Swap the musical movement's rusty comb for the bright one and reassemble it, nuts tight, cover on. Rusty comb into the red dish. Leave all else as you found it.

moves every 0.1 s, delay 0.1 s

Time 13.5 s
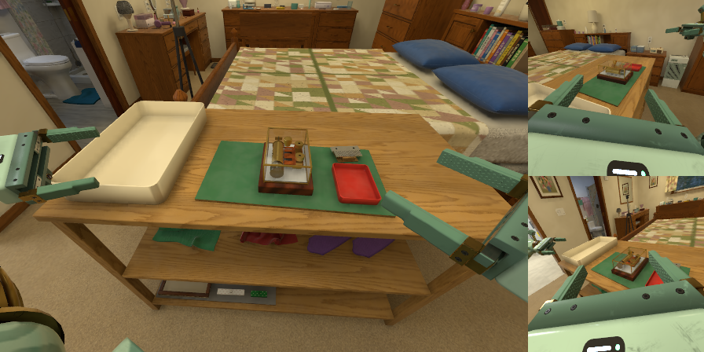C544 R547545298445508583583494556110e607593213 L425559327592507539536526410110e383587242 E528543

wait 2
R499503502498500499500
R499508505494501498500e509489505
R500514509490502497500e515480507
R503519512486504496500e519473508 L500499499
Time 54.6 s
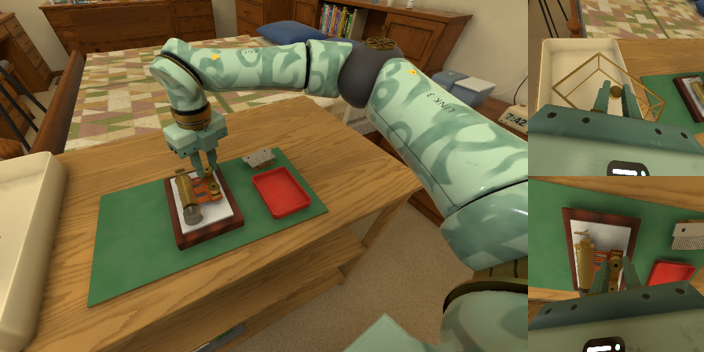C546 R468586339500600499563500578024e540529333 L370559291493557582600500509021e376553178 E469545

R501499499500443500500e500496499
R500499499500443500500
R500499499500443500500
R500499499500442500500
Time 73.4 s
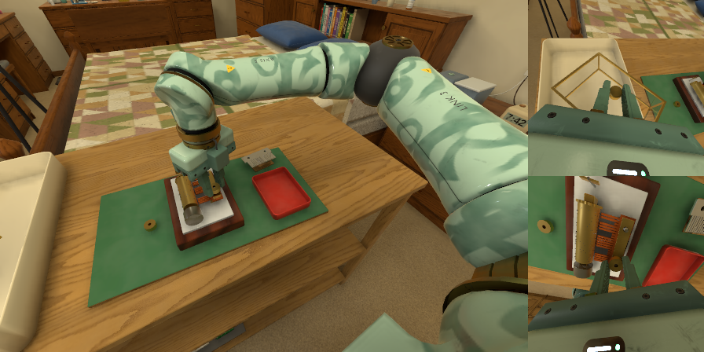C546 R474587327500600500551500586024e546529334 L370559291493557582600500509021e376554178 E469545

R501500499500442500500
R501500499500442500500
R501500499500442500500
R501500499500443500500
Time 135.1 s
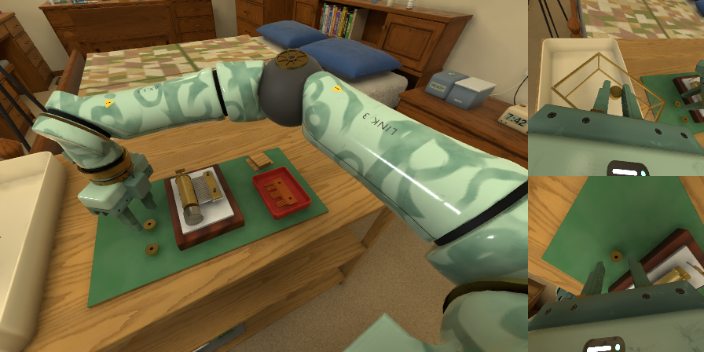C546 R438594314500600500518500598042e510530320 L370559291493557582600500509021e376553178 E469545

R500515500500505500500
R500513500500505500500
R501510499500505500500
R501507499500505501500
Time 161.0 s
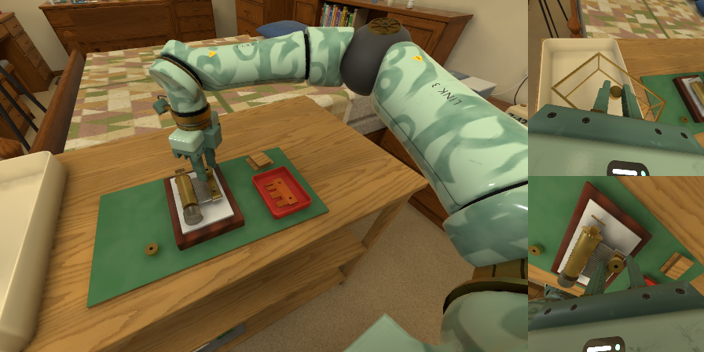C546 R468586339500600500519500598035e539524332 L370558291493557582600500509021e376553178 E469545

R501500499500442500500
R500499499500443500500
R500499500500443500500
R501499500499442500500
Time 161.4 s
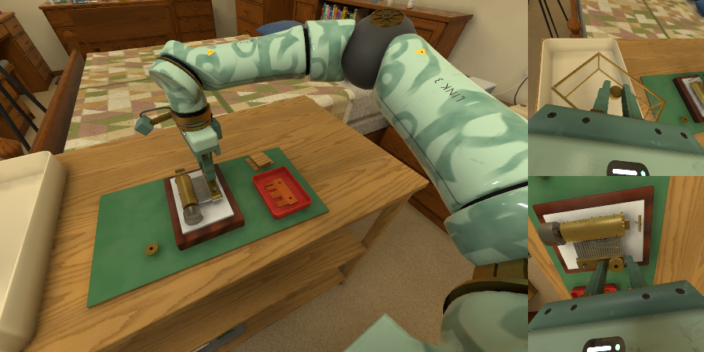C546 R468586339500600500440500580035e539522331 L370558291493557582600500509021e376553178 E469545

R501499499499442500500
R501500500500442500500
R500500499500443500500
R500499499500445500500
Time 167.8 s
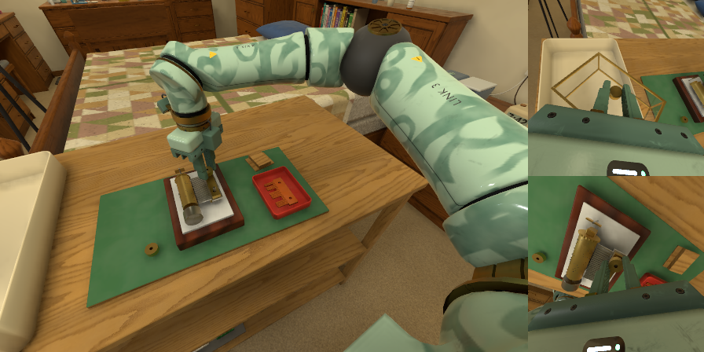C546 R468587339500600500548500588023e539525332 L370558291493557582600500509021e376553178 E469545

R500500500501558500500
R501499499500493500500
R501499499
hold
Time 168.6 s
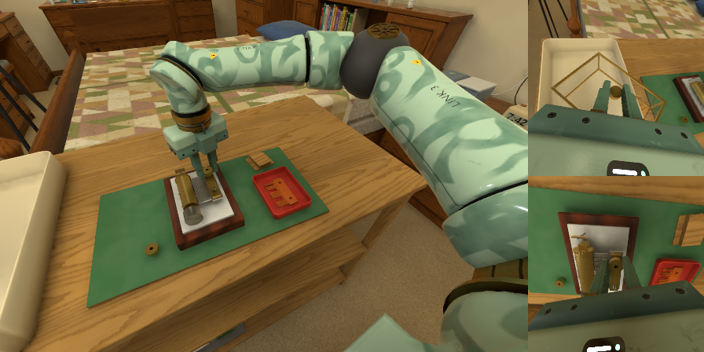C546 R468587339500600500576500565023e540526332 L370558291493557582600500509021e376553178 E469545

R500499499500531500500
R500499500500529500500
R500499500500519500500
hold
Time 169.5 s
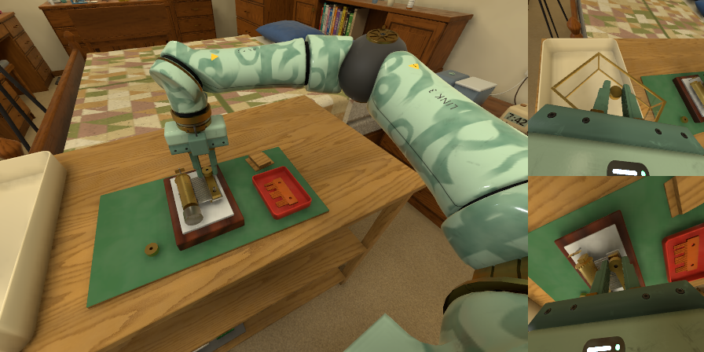C546 R468587339500600499596500527030e540527333 L370558291493557582600500509021e376553178 E469545

R500500499
R500495499500495500500
R500486498500487500500
R498480494500479500504
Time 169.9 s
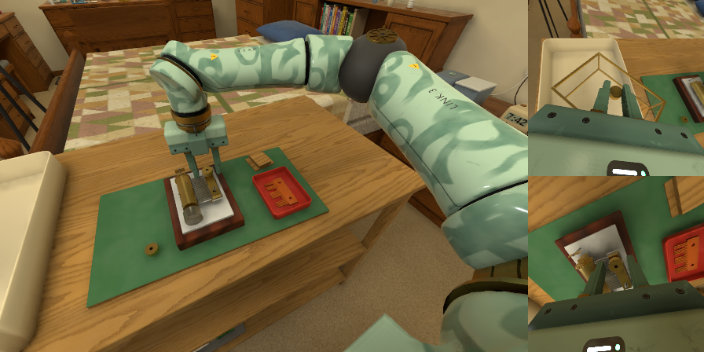C546 R468586339500600499596500529038e539527332 L370558291493557582600500509021e376553178 E469545

R493480487500471501500
R488485478500466501500
R483493470500464500500
R480498465500464500500
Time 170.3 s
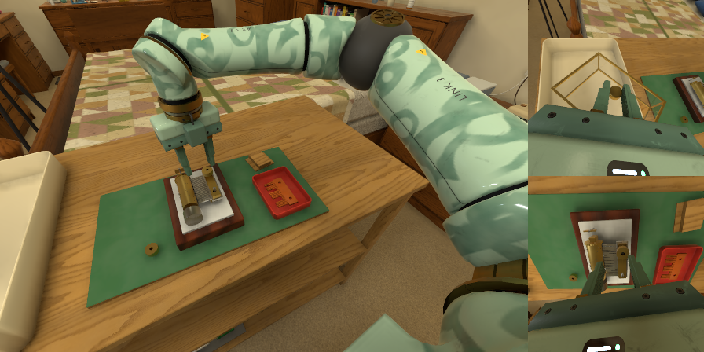C546 R465579334500600500577500563042e537522331 L370558291493557582600500509021e376553178 E469545

R479500464500464500500
R480500463500464500500
R480500464500465500500
R480501464499464500500
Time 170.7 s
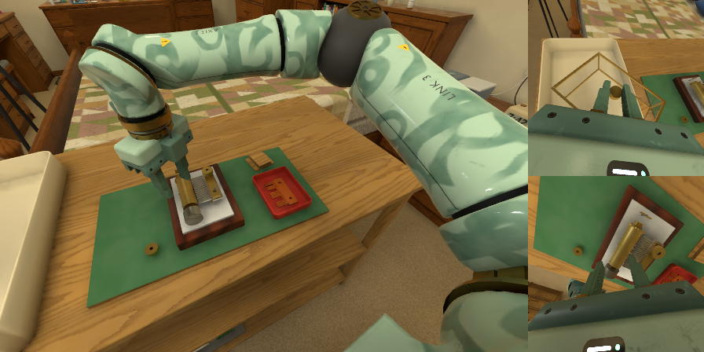C546 R456578320501600500535500594042e528519328 L370558291493557582600500509021e376553178 E469545

R481502465499465500500
R483506469500465501500
R486512475500465501500
R490519481499465500500
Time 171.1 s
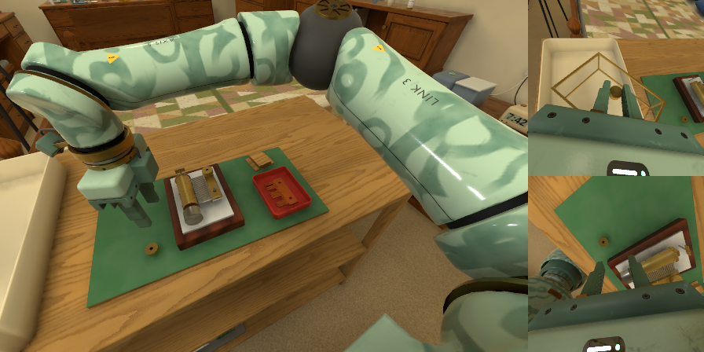C546 R448580305501600500484500599042e518519323 L370558291493557582600500509021e376553178 E469545

R494525488499467500500
R497526494500472501500
R499522498500478501500
R500514499500486500500
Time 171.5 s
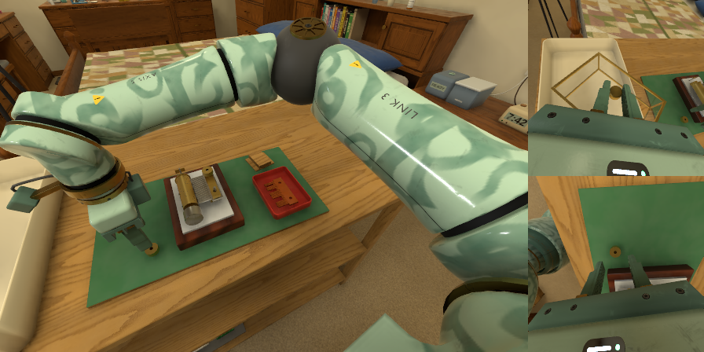C546 R445590300501600500440500580042e513523321 L370558291493557582600500509021e376553178 E469545

R501506500500494500500
hold
hold
hold
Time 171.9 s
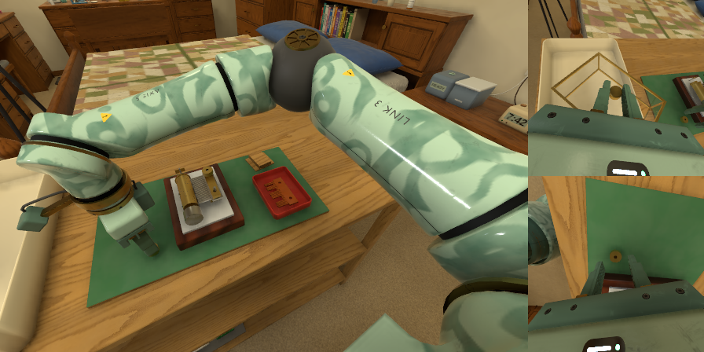C546 R445594300500600500430500572042e512525321 L370558291493557582600500509021e376553178 E469545

hold
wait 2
R500506499500497500500
R500512498500493500500
R500514498500492500500
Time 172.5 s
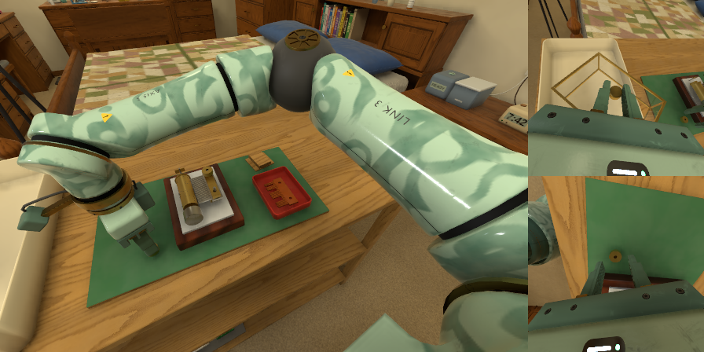C546 R445594300500600500429500571042e512526321 L370558291493557582600500509021e376553178 E469545

R500512499500492501500
R501510499500492501500
R501508499500492500500
R501505500500492500500
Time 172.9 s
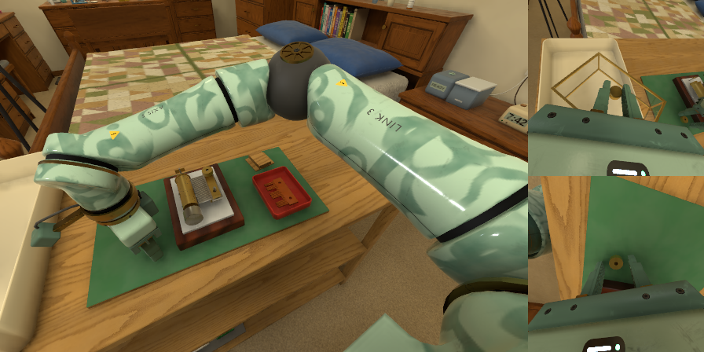C546 R445600299500600500421500562042e511529321 L370558291493557582600500509021e376553178 E469545

R500502500500492500500
hold
hold
hold
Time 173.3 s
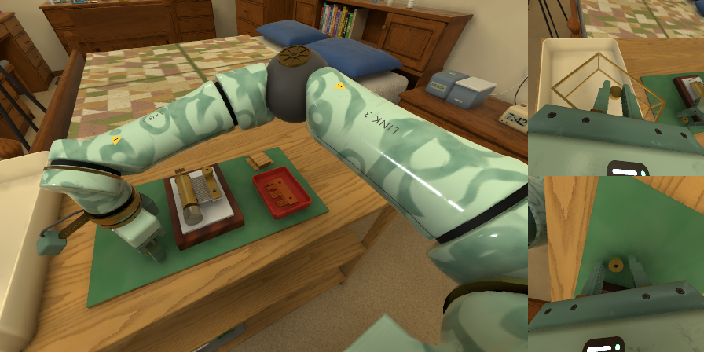C546 R444602299500600500416500554042e511529321 L370558291493557582600500509021e376553178 E469545

R501500499500500500471
hold
hold
hold
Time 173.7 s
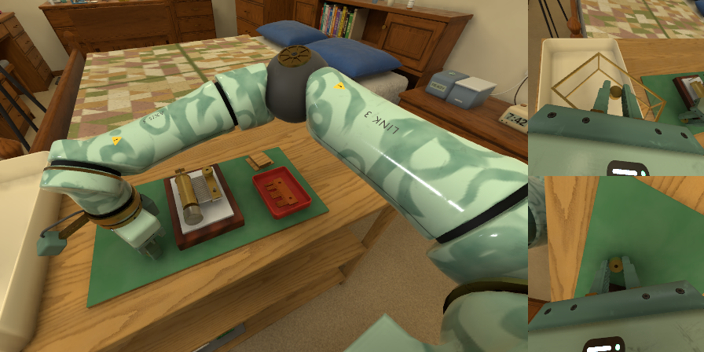C546 R445602299500600500416500554023e511529321 L370558291493557582600500509021e376553178 E469545

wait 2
R501488500500494500500
R502476501500487500500
R505465505500480500500
R509461509500475500500
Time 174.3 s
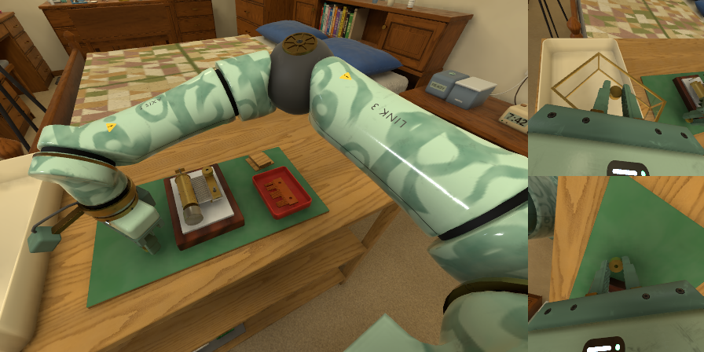C546 R445595300500600500409500543023e512526321 L370558291493557582600500509021e376553178 E469545

R514463514500474500500
R518468519500473500500
R523477524500473500500
R527484529500473500500
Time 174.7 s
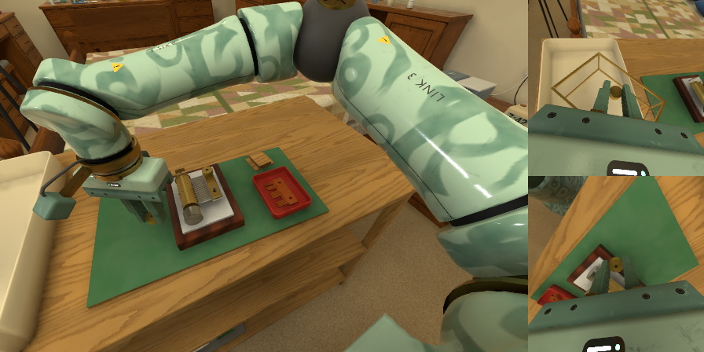C546 R451581306500600500400500505023e519516323 L370558291493557582600500509021e376553178 E469545

R531493533500474499500
R533498535500474499500
R533500535500474500500
R531501532500475500500
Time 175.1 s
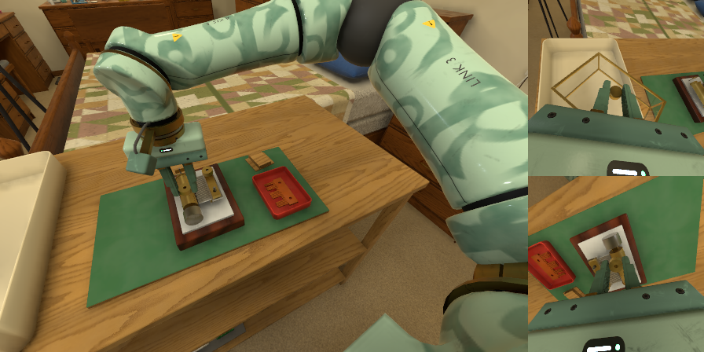C546 R464578321500600500406499467023e533513327 L370558291493557582600500509021e376553178 E469545

R522505522501480499500
R512508512501486499500
R504505504501492500500
R502502501500497500500
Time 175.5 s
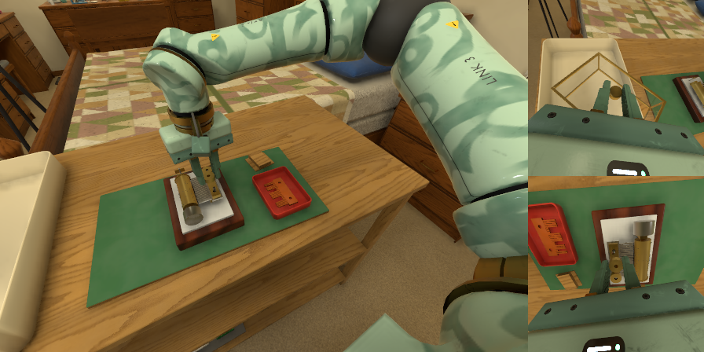C546 R472581329500600500417500444023e543513330 L370558291493557582600500509021e376553178 E469545

hold
hold
R500499499
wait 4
R501499498
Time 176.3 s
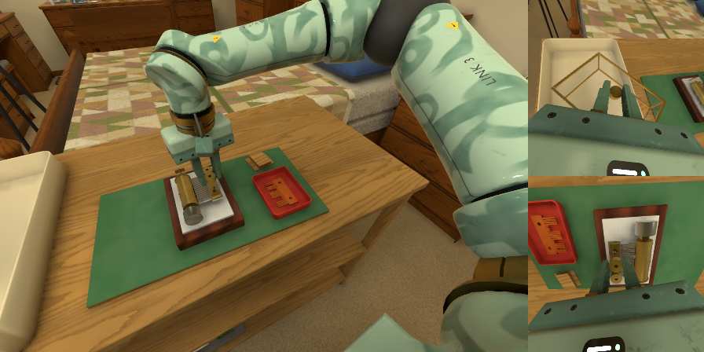C546 R472581329500600500418500443023e543514330 L370558291493557582600500509021e376553178 E469545

R502500496
R503501495
R504501495
R504501495
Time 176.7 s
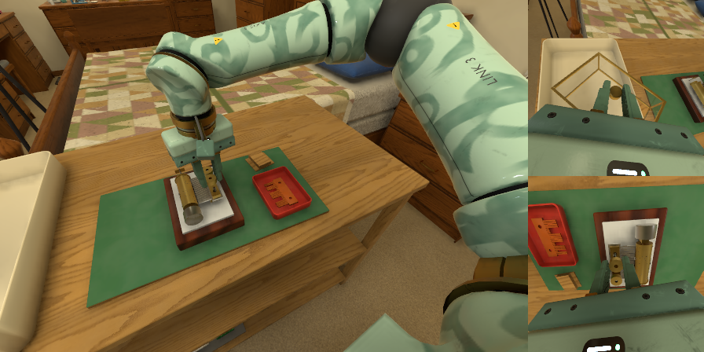C546 R473582328500600500418500443023e544514330 L370558291493557582600500509021e376553178 E469545

R504501495
R503503497
R501504499
R500505499
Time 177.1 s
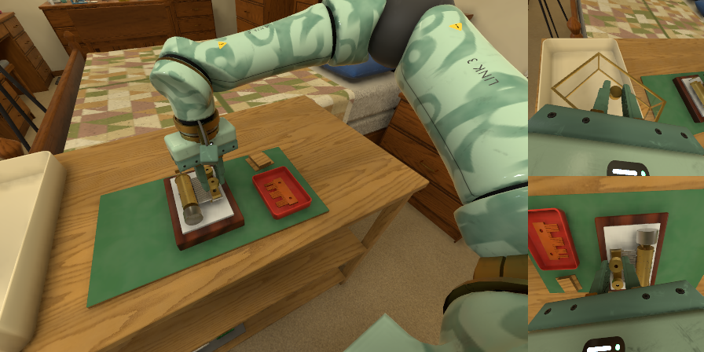C546 R474583326500600500418500443023e545514330 L370558291493557582600500509021e376553178 E469545

R500505499
R501505499
R501503500
hold
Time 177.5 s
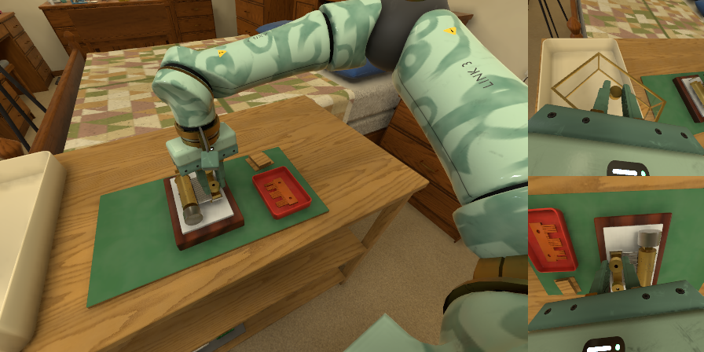C546 R474585326500600500418500443023e544515331 L370558291493557582600500509021e376553178 E469545

hold
R500501500500523500500
R500501499500545500500
R500501500500555500500
R500501500500557500500
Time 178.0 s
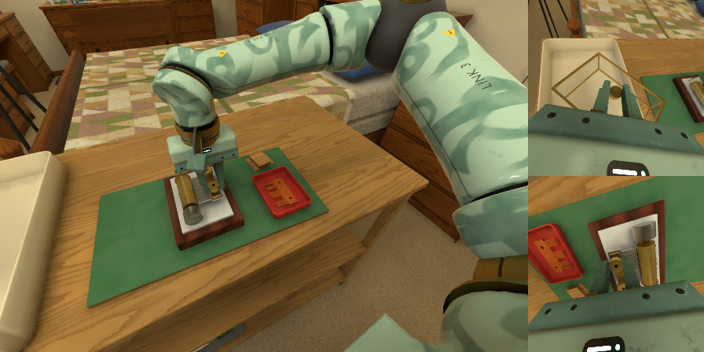C546 R474585326500600500405500470023e544516331 L370558291493557582600500509021e376553178 E469545

R501501500500556500500
R501501500500557500500
R501501500500557500500
R501501499500556500500
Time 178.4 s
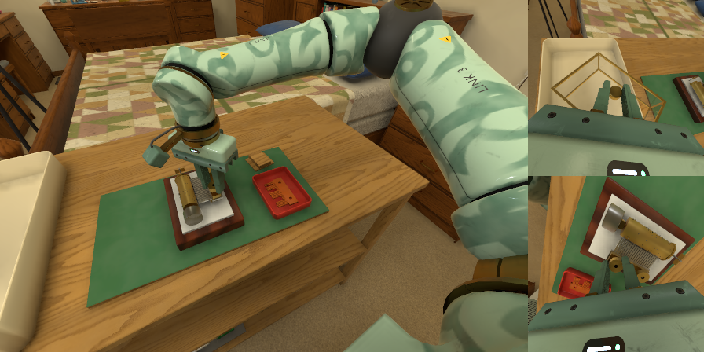C546 R474585326500600500413500549023e545518332 L370558291493557582600500509021e376553178 E469545

R501501499500556500500
R501501499500556500500
R501501499500556500500
R501501499500557500500
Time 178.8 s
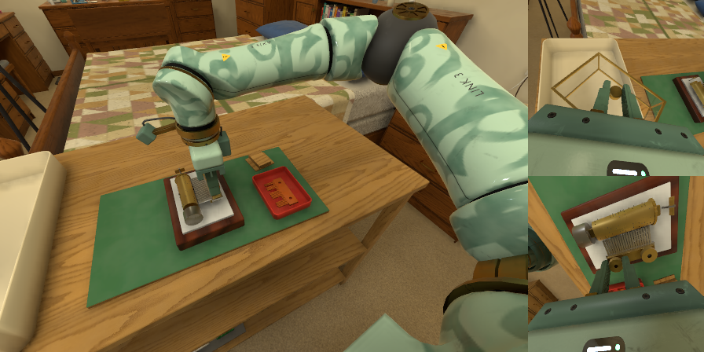C546 R474585326500600500475500597022e545521332 L370558291493557582600500509021e376553178 E469545

R501501499500557500500
R501501498500557500500
R501501498500556500500
R501501498499556500500
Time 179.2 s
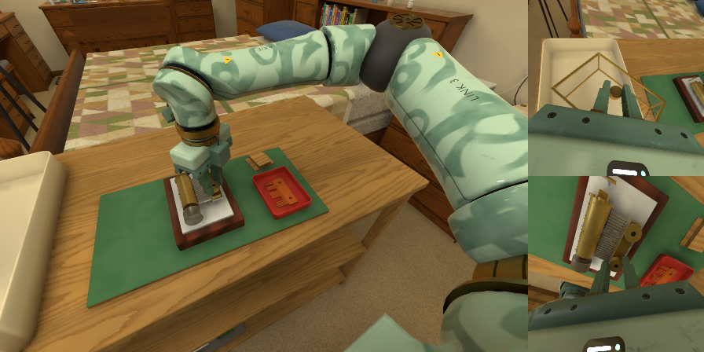C546 R474585327500600500553500585022e545524333 L370558291493557582600500509021e376553178 E469545

R501501498499556500500
R501501498499556500500
R501501498499557500500
R501501498499556500500
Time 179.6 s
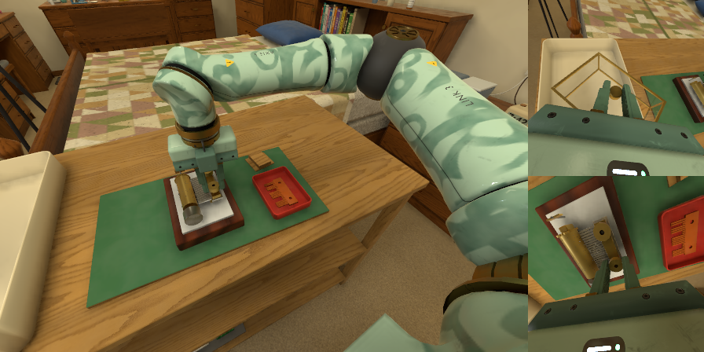C546 R474585327500600500598500520022e546527333 L370558291493557582600500509021e376553178 E469545

R500501498500556500500
R500501498500554500500
R500501498499541500500
R500501498499525500500
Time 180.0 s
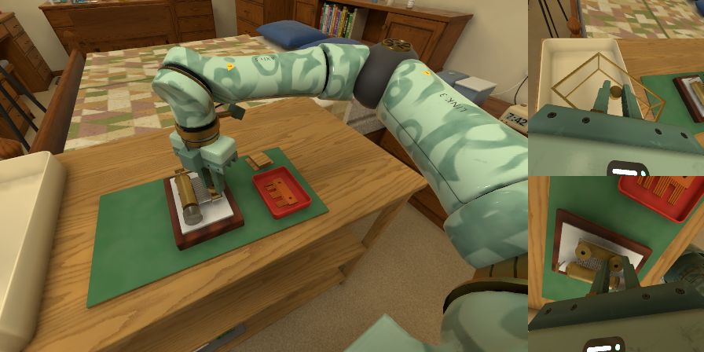C546 R474585327500600501583500444022e545531334 L370558291493557582600500509021e376553178 E469545

R500501498500512501500
hold
R500501498499501500500
hold
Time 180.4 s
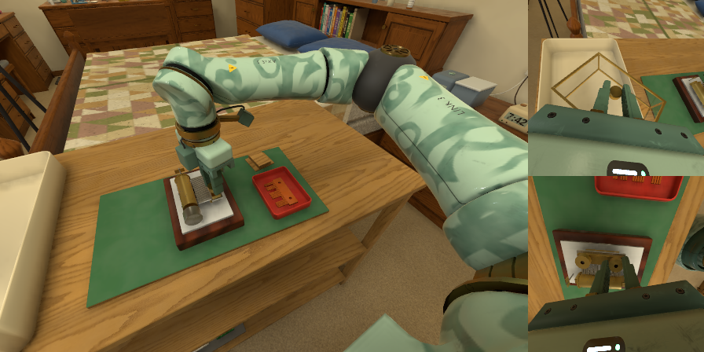C546 R474585327500600500568500427022e546532334 L370558291493557582600500509021e376553178 E469545

hold
R500499499500500500500
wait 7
R500499499500496500513
R500500499500477500500
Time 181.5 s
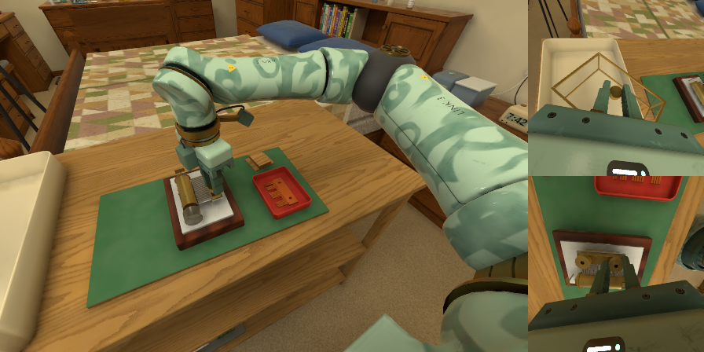C546 R474585327500600500568500426022e546532334 L370558291493557582600500509021e376553178 E469545

R500501498500456500500
R500500498499445500500
R501499499499442500500
R501499500500443500500
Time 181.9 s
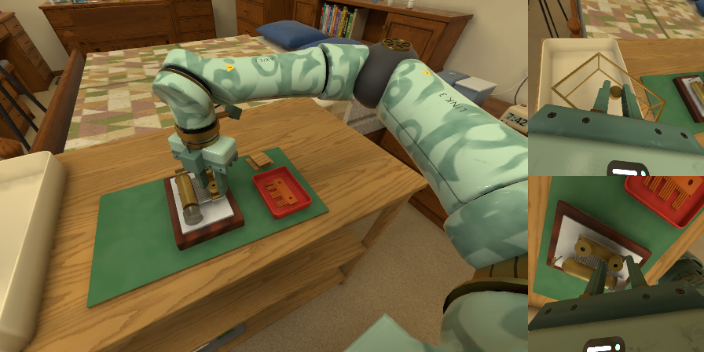C546 R474586326500600500596500471035e545530334 L370558291493557582600500509021e376553178 E469545

R501499500500443501500
R501499499500443500500
R501499500500443500500
R500499500500442500500
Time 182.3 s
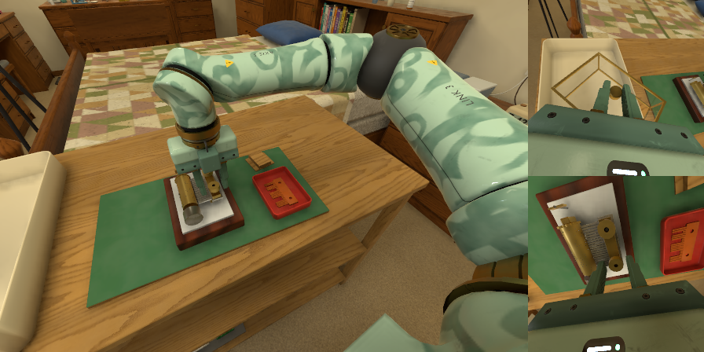C546 R474585326500600500586500551035e545526333 L370558291493557582600500509021e376553178 E469545

R500499500500443500500
R500499499500443500500
R501499499499442500500
R501499500500442500500
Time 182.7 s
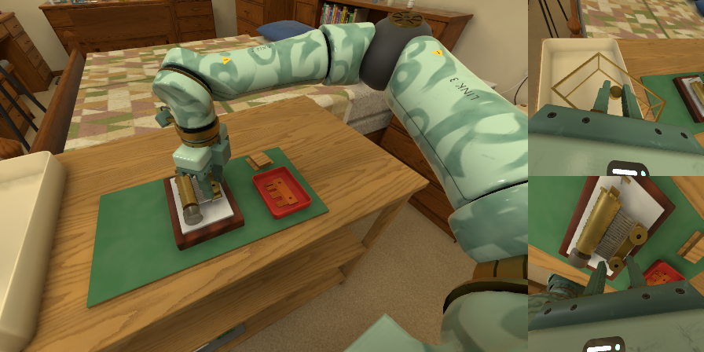C546 R474585326501600500520500598035e545522333 L370558291493557582600500509021e376553178 E469545

R501499500500443500500
R500499499500443500500
R500499499499443500500
R500499500499443500500
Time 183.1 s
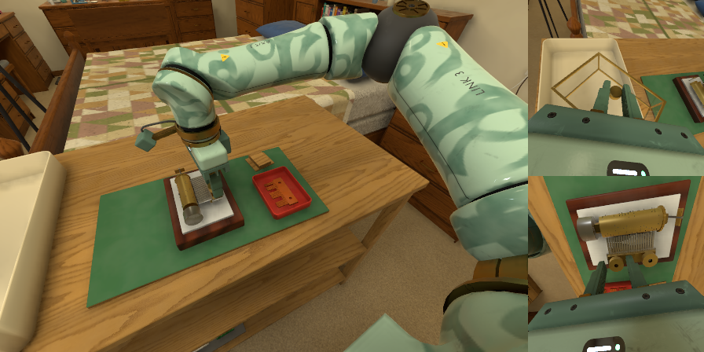C546 R474585326500600500440500580035e545519332 L370558291493557582600500509021e376553178 E469545

R501499500500442500500
R501499499500442501500
R501499499500442500500
R501499500500443500500
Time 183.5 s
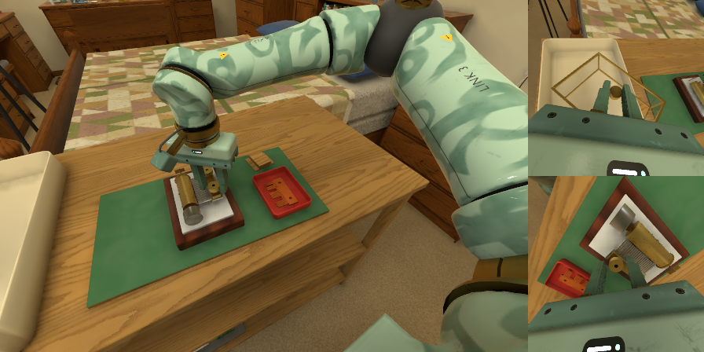C546 R474585326500600500400500509035e545517331 L370558291493557582600500509021e376553178 E469545

R500499500500446500500
R501500500500459500500
R501500499500478500478
R500499499500512500500
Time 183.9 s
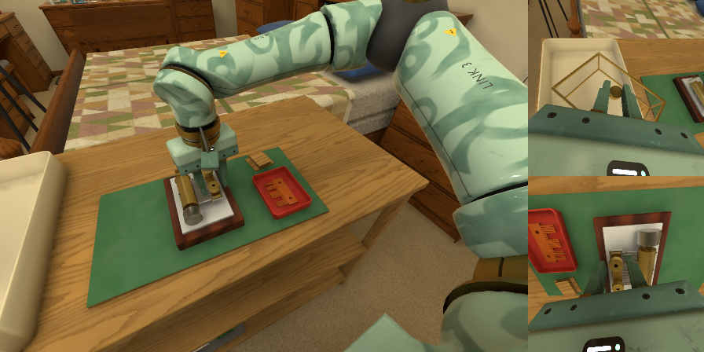C546 R474585326500600500420500439035e545516331 L370558291493557582600500509021e376553178 E469545

R500499499500541500500
R500499500500555500500
R500499500500558500500
R501499500500558500500
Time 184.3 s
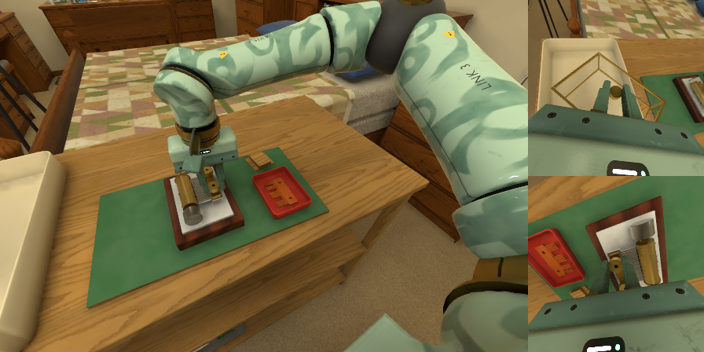C546 R474585326500600500403500478022e545517331 L370558291493557582600500509021e376553178 E469545

R501499500500558500500
R501499500500557500500
R501499500500557500500
R501499499500558500500
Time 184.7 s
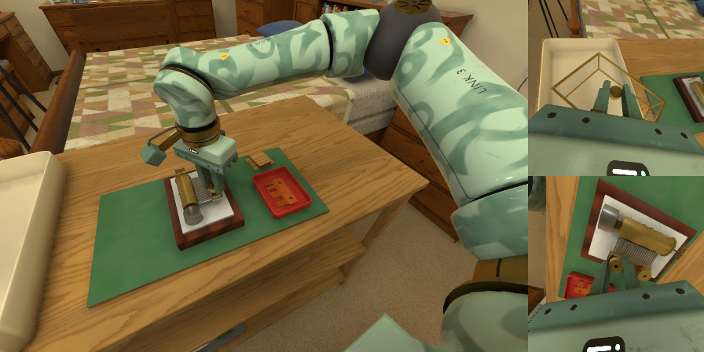C546 R474585326500600500418500557022e545519332 L370558291493557582600500509021e376553178 E469545

R501499499500559500500
R501499499500558500500
R502499499500557500500
R502499499500558500500
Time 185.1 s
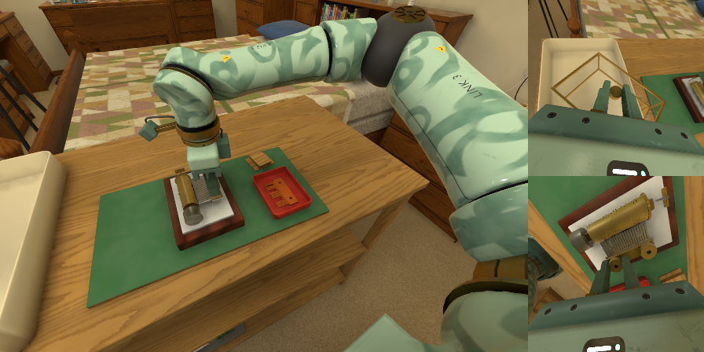C546 R474585326500600500488500599022e545522332 L370558291493557582600500509021e376553178 E469545

R502499499500557499500
R501499498500557500500
R501499498500557500500
R501499498500557500500
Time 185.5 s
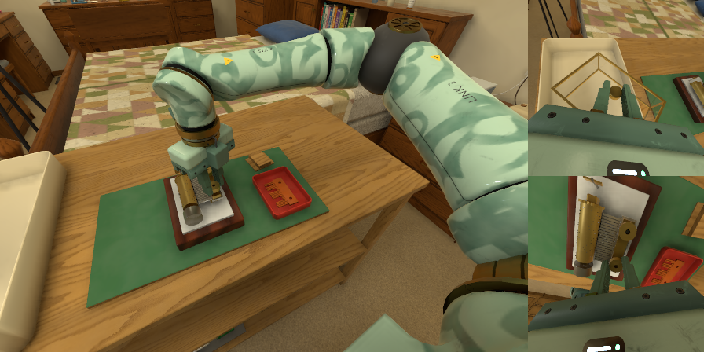C546 R474585327500600500566500575022e546525333 L370558291493557582600500509021e376553178 E469545

R501499498500557500500
R501499498500557500500
R501499498500557500500
R501499497500557500500
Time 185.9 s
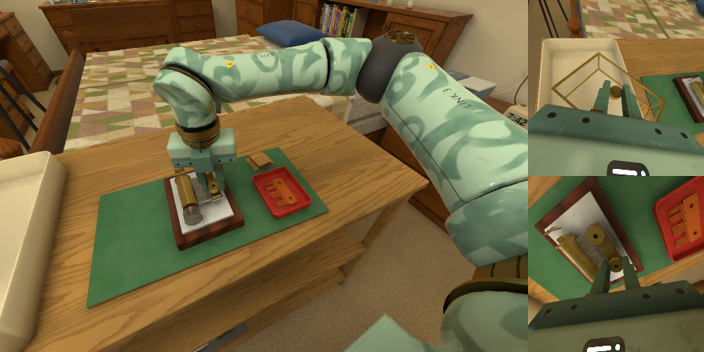C546 R474585327500600500600500502022e546529334 L370558291493557582600500509021e376553178 E469545

R500499497500555500500
R500499498499542500500
R500499498499525500500
R500499498500511500500
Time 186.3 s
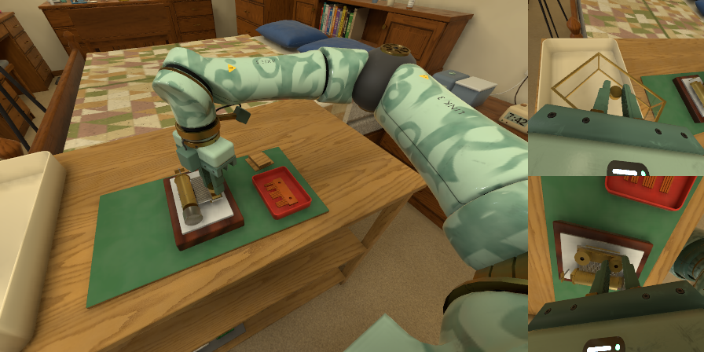C546 R474585327500600500575500433022e545532334 L370558291493557582600500509021e376553178 E469545

hold
hold
R500499498500476500513
R500499498500453500500
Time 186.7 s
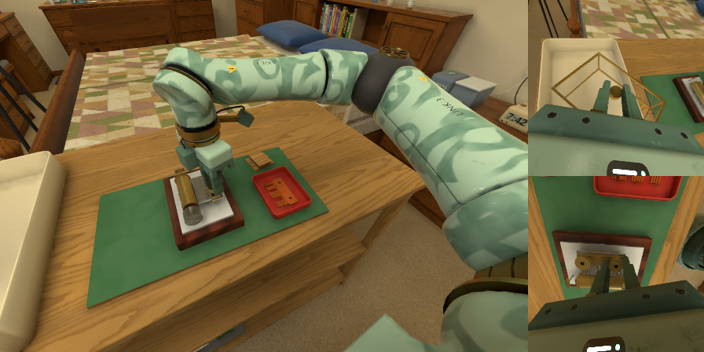C546 R474585327500600500567500426022e546533334 L370558291493557582600500509021e376553178 E469545

R500499498500442500500
R500499499499442500500
R500499499499443500500
R501499499500443500500
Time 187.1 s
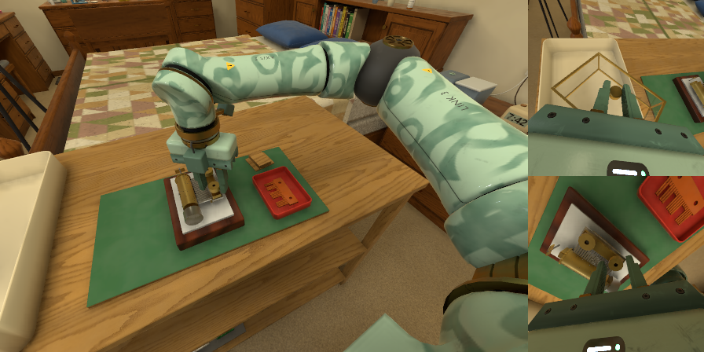C546 R474585326500600500600500491035e545529334 L370558291493557582600500509021e376553178 E469545

R501499500500442501500
R500499500500442501500
R501500500500443500500
R501500499500442500500
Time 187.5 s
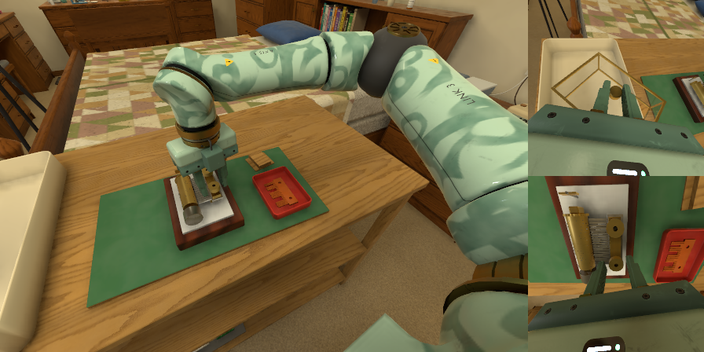C546 R474585326500600500573500568035e546525333 L370558291493557582600500509021e376553178 E469545

R500499499500442500500
R501499499500442500500
R500499500500443500500
R501499500500442500500
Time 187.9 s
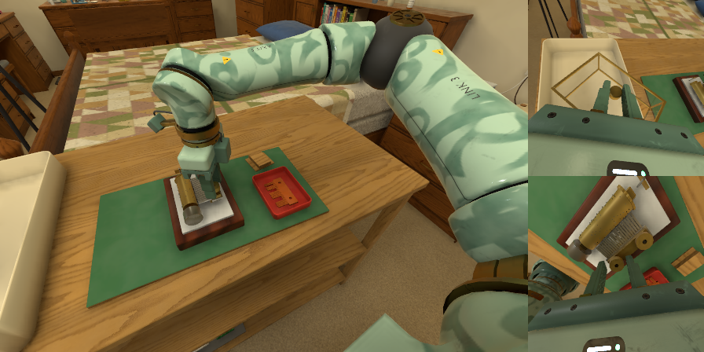C546 R474585326500600500499500600035e545522332 L370558291493557582600500509021e376553178 E469545

R500499500500442500500
R501499499500443500500
R500499499499443500500
R501499500499443500500
